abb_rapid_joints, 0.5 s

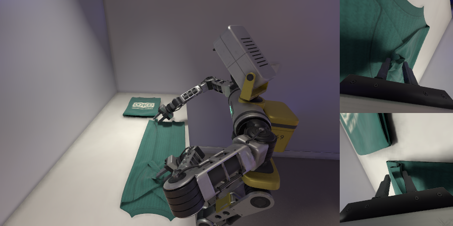R joints 72 63 -97 102 -142 37 -33, 552 -286 38, 69 12 -72, -71 -12 -70, 34. L joints 85 48 -125 138 17 -85 27, 381 193 42, 67 12 -73, 72 11 68, 34. Torso joints 387. Base. Camera 245 683 685, 18 -85 -50, -97 -22 2
T_ROB_R: MoveAbsJ [72.5,62.6,-97.0,102.0,-141.6,36.6,-32.9], vmax, fine, tool0;
T_ROB_R: g_MoveTo 34.2;
T_ROB_L: MoveAbsJ [85.5,47.9,-124.9,138.3,17.1,-85.3,26.7], vmax, fine, tool0;
T_ROB_L: g_MoveTo 34.0;
Set_torso [386.7];
Set_base [0.0,0.0,0.0];

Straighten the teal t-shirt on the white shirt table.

T_ROB_R: MoveAbsJ [80.9,65.0,-101.7,106.4,-125.5,45.3,-42.4], vmax, fine, tool0;
T_ROB_L: MoveAbsJ [87.6,49.7,-121.8,141.6,29.9,-83.0,23.8], vmax, fine, tool0;
T_ROB_L: g_MoveTo 37.0;
Set_torso [385.9];
Set_base [-0.2,0.0,0.0];
